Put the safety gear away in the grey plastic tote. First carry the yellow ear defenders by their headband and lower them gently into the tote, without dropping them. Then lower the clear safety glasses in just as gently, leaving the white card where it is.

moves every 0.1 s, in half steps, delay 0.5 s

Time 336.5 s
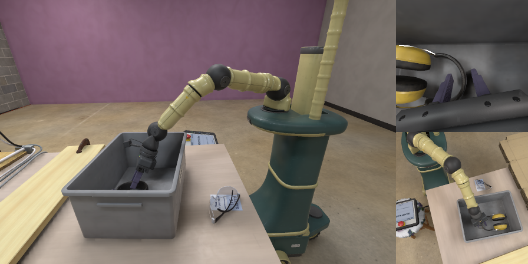C523 R433615400457586471472518594040e518518438

R563410489504496499500
R569416490506490499500e566422501
R580424489510484500500e568426502
R589436487512482499500e571434499
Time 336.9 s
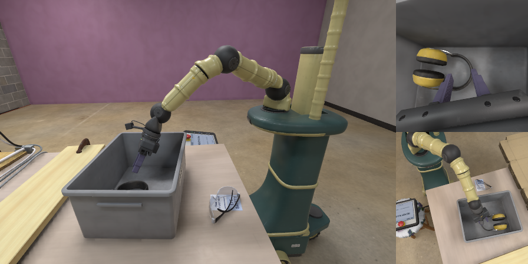C523 R441595399457585471472518594040e527500437

R595446486512482499500
R601460487512480499500
R606472488512480499500e583458489
R610484487514480497500
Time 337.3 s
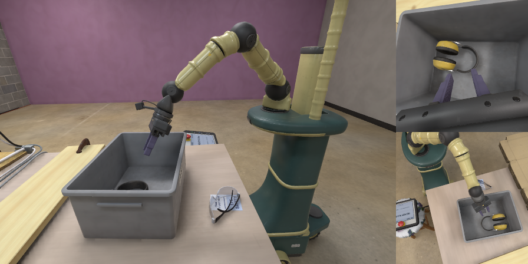C523 R456577397459587472465514593040e541483437

R614494486514482499500e583472487
R610506489512482499500e577478488
R608518488512482499500e565486490
R601538485512480499500e552496485
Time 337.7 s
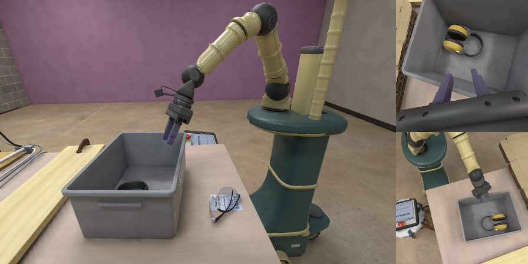C523 R477568394462589474453506588040e558471436

R590556483512480499500e541512471
R570578485512480499500e518526461
R550592485512482499500e491538459
R528600488510486498500e467546458
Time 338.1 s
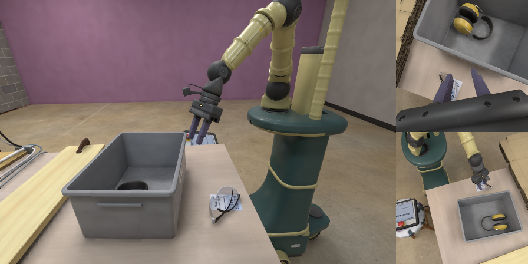C523 R501569391466591477441498581040e574466434

R512598489508488498500
R500578492
R497554495
R498526498
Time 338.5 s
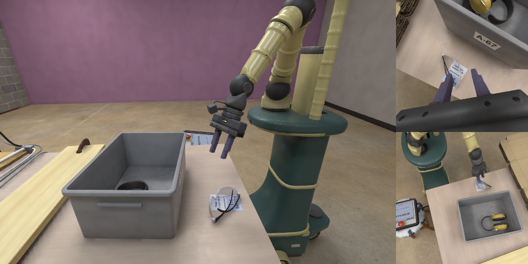C523 R517587388470593481429491570040e578470427

hold
hold
R496516499500498500500
R491536496
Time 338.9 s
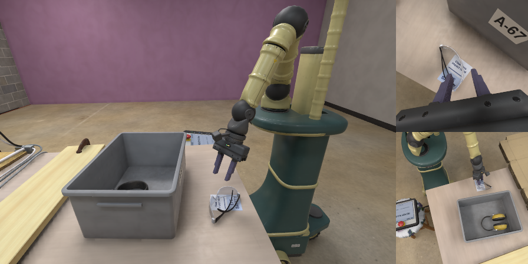C523 R517601386471594482426490567040e570480420

R485552495
R484556493
R484556491
R486548491
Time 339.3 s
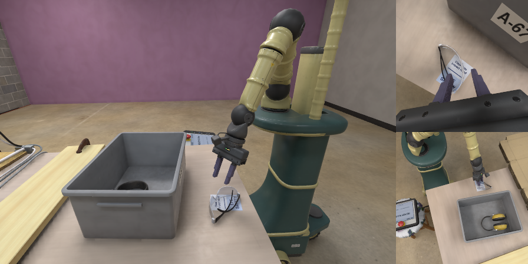C523 R517603386471594482426490566040e568481420

R489536494
R493524495
R495512497
hold
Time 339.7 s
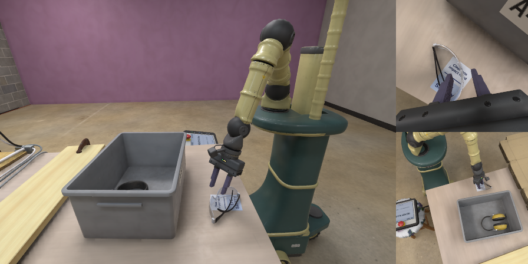C523 R514615385471594482426490566040e559490417

hold
hold
R500500502500500500460
hold
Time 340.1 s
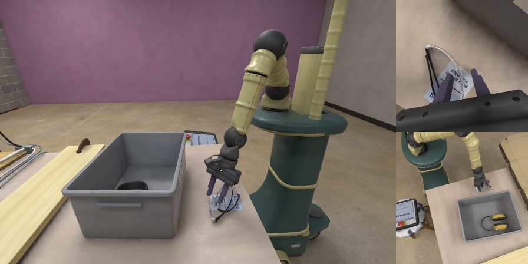C523 R512621383471594482426490566040e556495416

hold
hold
hold
hold
R500488498
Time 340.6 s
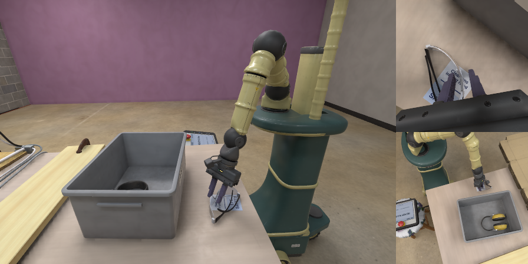C523 R512621384471594482426490566008e555495416

R500466500
R498436500
R491408504
R485394507
R482390510e547440529
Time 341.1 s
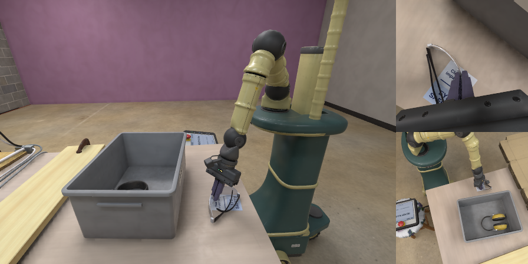C523 R512621384471594482426490566003e556494416

R474390512500498500500
R464394514500494500500
R455400518502486500500
R443404522502476500500e489466545
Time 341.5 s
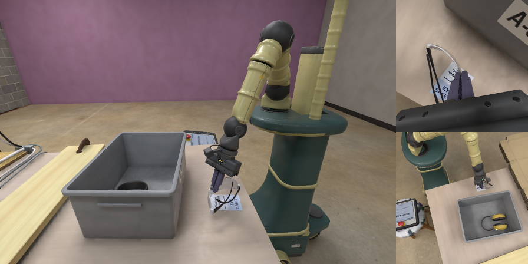C523 R511606384471594482426490566003e566483419

R430420529500470500500e467474548
R417436534500468500500
R408456538500468500500
R402476541500468500500
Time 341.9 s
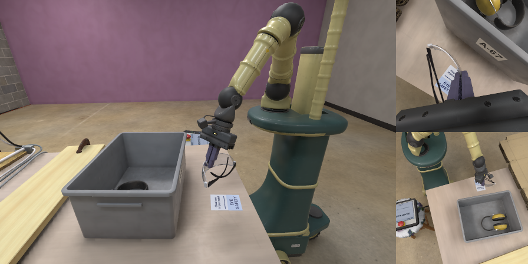C523 R504583386472594481423490563003e570472428

R398494542500468500500
R398506542500468500500
R402522539498470500500
R412540537498472500500
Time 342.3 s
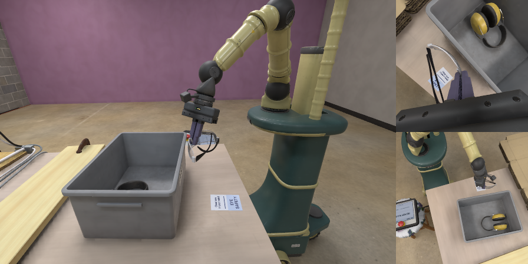C523 R489566393477594476411490545003e560469437

R434550528500480502500
R462550516500490502500
R485536505
R496516501
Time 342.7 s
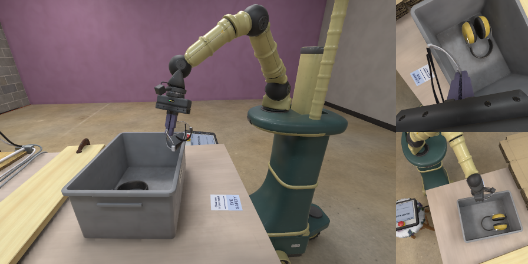C523 R467566402484594471403490523003e540477444

hold
hold
hold
R502522502
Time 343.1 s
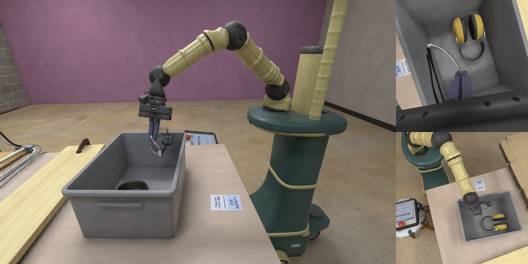C523 R455576407487594469401490510003e530487446

R503550504
R503578504
R503594504
R504602501
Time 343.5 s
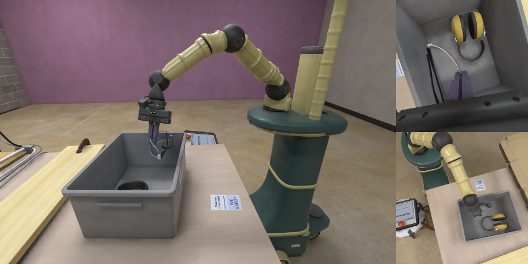C523 R455577407487594469401490511003e530487446

R502604502
R502596502
R500582502
R500562502
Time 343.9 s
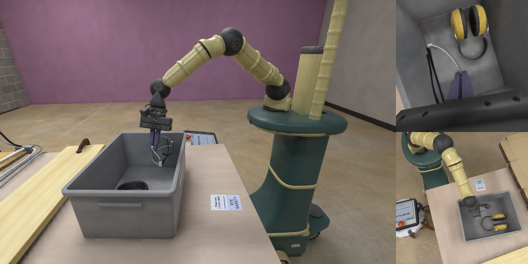C523 R455590407487594469401490511003e526493445

R500542502
R500526500
R500516500
R500508500
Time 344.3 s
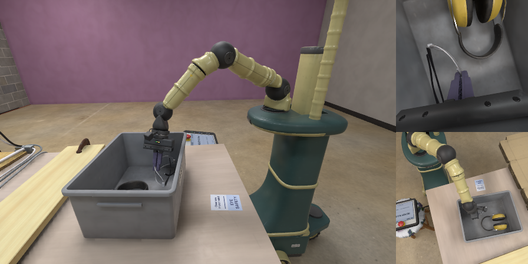C523 R456611407487594469401490511003e519505444

hold
hold
hold
R502502502502500500540
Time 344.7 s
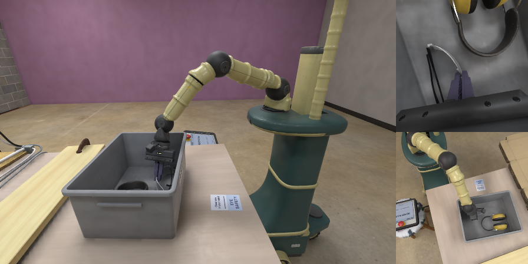C523 R456619408487594469401490511003e517510445

R502502502502500500540
R500502500502500502540
R500500500502500502528
hold
